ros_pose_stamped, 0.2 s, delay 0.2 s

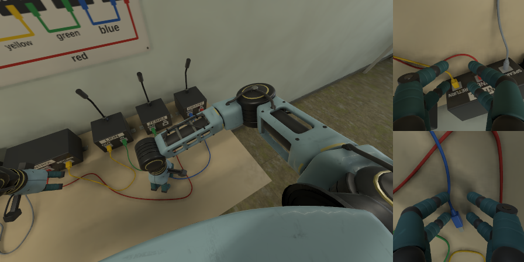R 314 48 17, 0 0 -100, -89 45 0, 24, tips 19 -20 131, 19 20 131, -19 20 131, -19 -21 131. L 393 407 87, 30 15 -94, 12 97 20, 28, tips 19 22 131, 19 -22 131, -19 -22 131, -19 22 131. Base. Head -17 55. Camera 122 -19 580, 55 -17 -82, -29 -96 0
right_pose: {position: {x: 0.3143, y: 0.0477, z: 0.0165}, orientation: {x: 0.526, y: -0.850, z: -0.002, w: 0.000}}
right_gripper: {position: 0.0244}
right_thumb: {thumb_x: 0.0187, thumb_y: -0.0204, thumb_z: 0.1310}
right_index: {index_x: 0.0186, index_y: 0.0202, index_z: 0.1309}
right_middle: {middle_x: -0.0186, middle_y: 0.0202, middle_z: 0.1310}
right_ring: {ring_x: -0.0186, ring_y: -0.0209, ring_z: 0.1310}
left_pose: {position: {x: 0.3927, y: 0.4070, z: 0.0867}, orientation: {x: 0.075, y: 0.982, z: 0.090, w: 0.147}}
left_gripper: {position: 0.0278}
left_thumb: {thumb_x: 0.0188, thumb_y: 0.0218, thumb_z: 0.1312}
left_index: {index_x: 0.0186, index_y: -0.0222, index_z: 0.1309}
left_middle: {middle_x: -0.0186, middle_y: -0.0217, middle_z: 0.1308}
left_ring: {ring_x: -0.0186, ring_y: 0.0224, ring_z: 0.1311}
base: {forward: 0.0000, left: 0.0000, turn_left: 0.000}
head: {pan: -0.298, tilt: 0.961}

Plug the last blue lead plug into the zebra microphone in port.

right_pose: {position: {x: 0.3097, y: 0.0505, z: 0.0393}, orientation: {x: 0.525, y: -0.849, z: 0.052, w: -0.034}}
right_gripper: {position: 0.0243}
right_thumb: {thumb_x: 0.0187, thumb_y: -0.0207, thumb_z: 0.1308}
right_index: {index_x: 0.0186, index_y: 0.0200, index_z: 0.1310}
right_middle: {middle_x: -0.0186, middle_y: 0.0204, middle_z: 0.1310}
right_ring: {ring_x: -0.0186, ring_y: -0.0208, ring_z: 0.1308}
left_gripper: {position: 0.0275}
left_index: {index_x: 0.0186, index_y: -0.0223, index_z: 0.1308}
left_middle: {middle_x: -0.0186, middle_y: -0.0218, middle_z: 0.1308}
left_ring: {ring_x: -0.0186, ring_y: 0.0225, ring_z: 0.1311}
